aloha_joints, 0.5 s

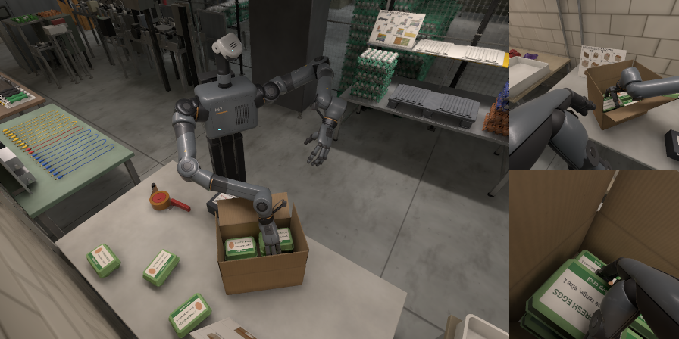R joints 58 26 -68 73 43 -68 78, 661 -27 122, -21 16 -97, 94 -23 -24, 96, tips 17 -22 117, 29 106 123, 6 107 124, -18 105 120. L joints 39 107 -29 125 129 -50 23, 478 228 410, -28 -47 -84, -94 32 13, 96, tips 17 13 122, 29 -105 124, 6 -107 125, -18 -107 121. Torso joints 746. Base. Camera 1227 -319 1154, -68 26 -68, 39 92 -4
[0.673, 1.874, -0.513, 2.185, 2.254, -0.870, 0.398, 1.00, 0.017, 0.013, 0.122, 0.029, -0.105, 0.124, 0.006, -0.107, 0.125, -0.018, -0.107, 0.121, 1.009, 0.459, -1.193, 1.269, 0.755, -1.180, 1.359, 1.00, 0.017, -0.022, 0.117, 0.029, 0.106, 0.123, 0.006, 0.107, 0.124, -0.018, 0.105, 0.120, 0.746, 0.000, 0.000, 0.000]

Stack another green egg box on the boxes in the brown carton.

[0.673, 1.873, -0.513, 2.184, 2.254, -0.871, 0.397, 1.00, 0.017, 0.013, 0.123, 0.030, -0.107, 0.124, 0.006, -0.107, 0.125, -0.018, -0.107, 0.121, 1.090, 0.405, -1.121, 1.121, 0.965, -1.258, 1.197, 1.00, 0.017, -0.017, 0.120, 0.030, 0.111, 0.120, 0.006, 0.111, 0.123, -0.018, 0.110, 0.119, 0.746, 0.000, 0.000, 0.000]
